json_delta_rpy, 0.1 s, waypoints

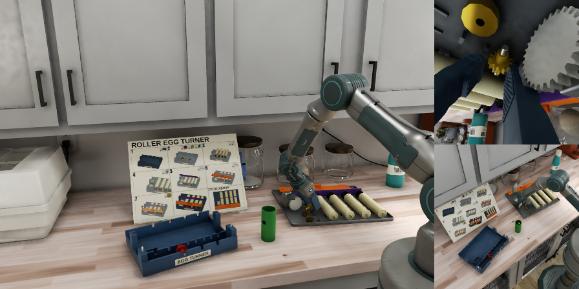R 646 -186 32, 7 -56 -82, 99 -3 10, 30. Base. Camera -284 816 648, 83 -50 -26, -52 -85 -2

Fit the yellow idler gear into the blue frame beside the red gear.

{"arm": {"position": {"x": -0.1, "y": -0.1, "z": -0.4}, "rotation": {"roll": 0.2, "pitch": 0.0, "yaw": 0.3}, "grip": 0.00}, "base": {"forward": 0.1, "left": -0.1, "turn_left": 0.0}}
